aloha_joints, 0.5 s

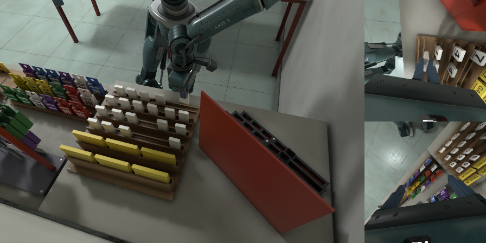R joints 114 9 -89 85 -67 97 -103, 416 25 374, 0 0 -100, 0 100 0, 110. L joints 30 106 -59 136 80 -61 -28, 240 391 116, -1 -1 -100, 90 44 -2, 10. Torso joints 444. Base. Camera 548 776 695, -33 -44 -84, -76 65 -4
[0.515, 1.850, -1.034, 2.367, 1.394, -1.057, -0.483, 0.09, 1.992, 0.164, -1.550, 1.481, -1.163, 1.692, -1.795, 1.00, 0.444, 0.000, 0.000, 0.000]

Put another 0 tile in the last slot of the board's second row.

[0.610, 2.114, -1.105, 2.239, 1.705, -0.998, -1.298, 0.00, 1.992, 0.164, -1.550, 1.481, -1.163, 1.692, -1.794, 1.00, 0.444, 0.000, 0.000, 0.000]
